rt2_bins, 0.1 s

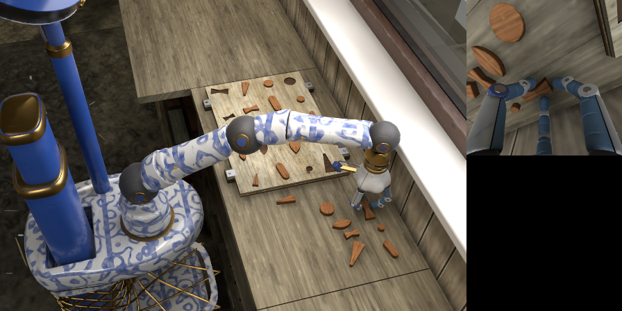R 631 -203 822, 2 0 -100, 88 47 2, 32, tips 0 -24 147, 21 12 146, -21 12 146. Base. Camera 90 -921 1943, 16 64 -75, 97 -25 0

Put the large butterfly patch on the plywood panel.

0 127 128 127 128 128 128 197 128 128 128 128 128 128 128 128 128 128 128 128
